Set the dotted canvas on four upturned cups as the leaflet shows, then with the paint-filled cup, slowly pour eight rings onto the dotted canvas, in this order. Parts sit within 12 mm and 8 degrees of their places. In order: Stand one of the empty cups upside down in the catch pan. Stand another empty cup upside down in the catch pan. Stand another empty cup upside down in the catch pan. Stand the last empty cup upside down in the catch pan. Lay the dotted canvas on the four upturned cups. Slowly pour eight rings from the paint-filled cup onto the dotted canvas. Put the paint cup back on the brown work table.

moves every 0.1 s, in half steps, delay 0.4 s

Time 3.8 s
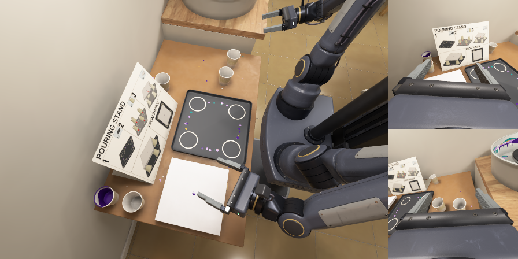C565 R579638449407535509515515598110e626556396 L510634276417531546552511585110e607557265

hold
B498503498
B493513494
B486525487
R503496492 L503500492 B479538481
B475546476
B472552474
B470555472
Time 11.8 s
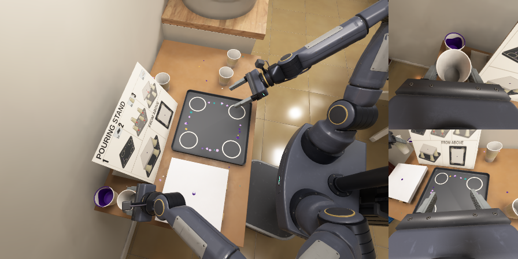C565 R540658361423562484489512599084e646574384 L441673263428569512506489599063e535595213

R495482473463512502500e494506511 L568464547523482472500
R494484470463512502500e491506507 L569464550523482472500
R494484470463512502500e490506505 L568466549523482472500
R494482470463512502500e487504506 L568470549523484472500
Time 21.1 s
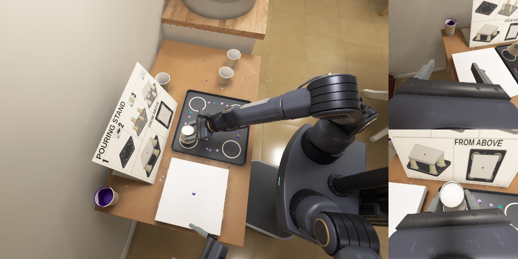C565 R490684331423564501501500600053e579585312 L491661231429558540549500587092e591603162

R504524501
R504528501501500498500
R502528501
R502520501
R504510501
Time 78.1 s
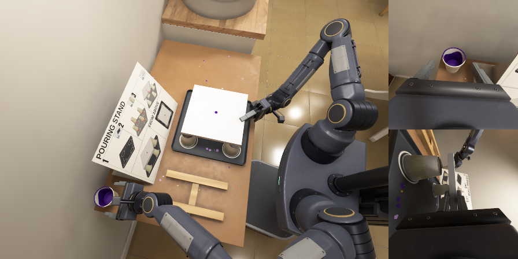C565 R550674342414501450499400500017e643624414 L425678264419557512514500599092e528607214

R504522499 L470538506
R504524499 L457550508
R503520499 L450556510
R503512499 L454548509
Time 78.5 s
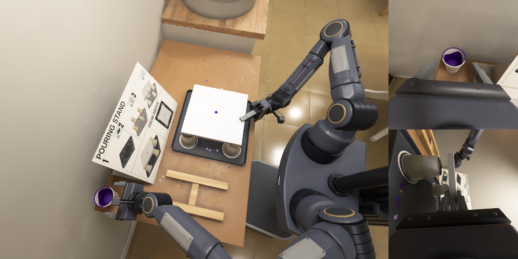C565 R550675342414500450500400500017e643625414 L425678264419557512515500599092e528608215

R503506497 L465536504
L478522503
L489508500
hold
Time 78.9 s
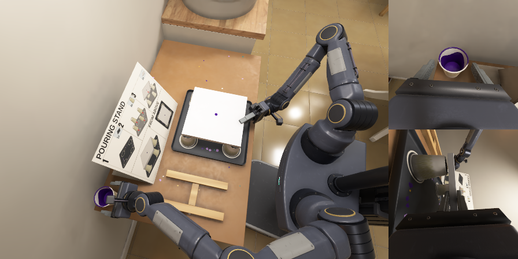C565 R551680342414500450500400500017e643629415 L416688266419558512515500599092e523618220

hold
hold
R503498499500500500525 L503500499500500500467
hold
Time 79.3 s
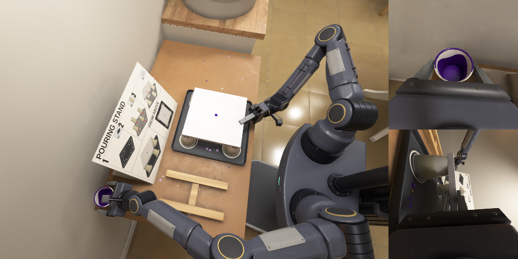C565 R551681341414500450501400500017e643631415 L411694267419557512515500599092e520626225

hold
hold
hold
R500500500
hold
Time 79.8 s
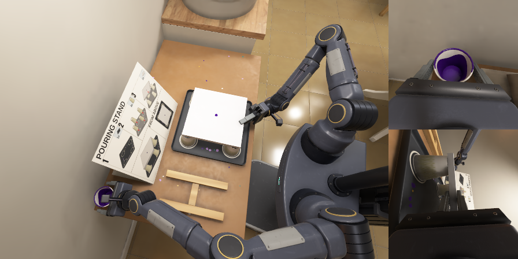C565 R551681341414500450500400500017e643630415 L410694267419557512515500599092e520626225

hold
R508498503 L503490499
R518498509 L503478499
R535498516 L503456499500500500496
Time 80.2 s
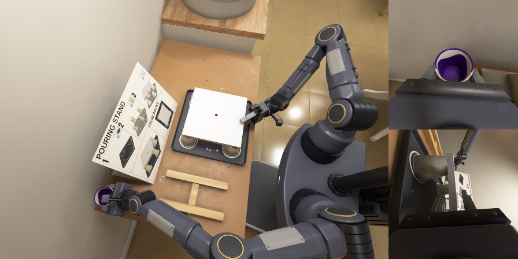C565 R551681341414500450500400500042e643631415 L410694267419557512515500599065e520626225

R550500526 L502430501501498498500
R555496530 L504408499504498495500
R553490529 L506394500507496492500
R539470522 L515392499510496491500
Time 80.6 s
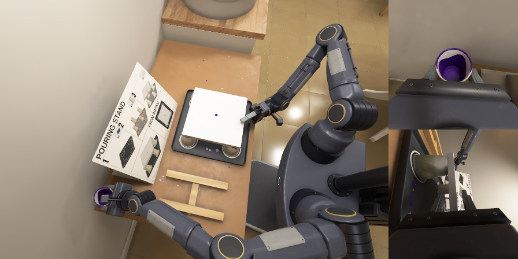C565 R552681342414500450501400500042e644629414 L410692267419557512515500599062e520625225

R519442511 L529390502512496489500
R500426506494502498500 L553406500516498491500
R488434515484508490500e506430470 L578428500520500490500
R481452525477514486500 L599450503523500489500
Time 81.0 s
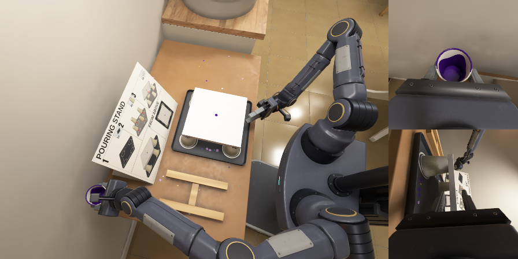C565 R563680348413500450500400500042e652621413 L411675267421560512513497599062e523616223

R476466532472516482500 L611466509524500487500
R475478536472518482500 L612482520521502488500
R475480536471520481500 L612490531517502489500
R475480536471520481500 L609496545512502489500
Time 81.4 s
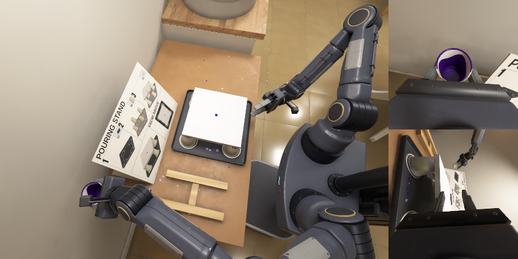C565 R564668351412500452497400504042e654605407 L421656267425563518511485598062e530603215

R475480534471518481500 L603500555508500490500e533460508
R475482534471518481500 L596508564506500489500
R477484534471518481500 L589510572501500490500
R477484534471518481500 L584512576499500491500
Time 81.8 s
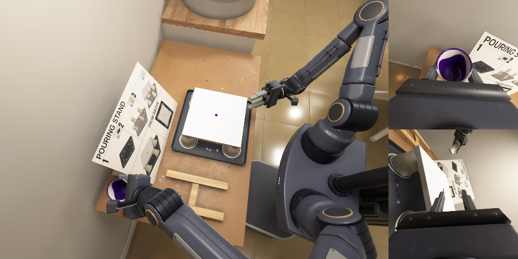C565 R558662358407504463486404525042e654597403 L443651271430566528510470595062e542589206

R475486534472520482500 L583514578498498493500
R475488534471520479500 L582516580498498493500
R477492534471518479500 L582514580499498491500
R477494534471518481500 L580514581500496489500
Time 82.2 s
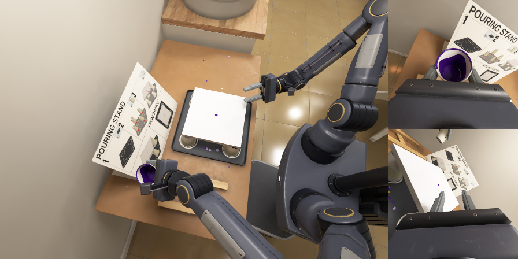C565 R553658365404511473477415547042e653589398 L463652284435569531508466594062e548581210

R478496533472518482500 L577512582500492487500
R478498533471518481500 L578512585502490488500e475512565
R478500533472518482500 L575510582505486487500e476514568
R479504531471518479500 L575510583507484486500e480516576
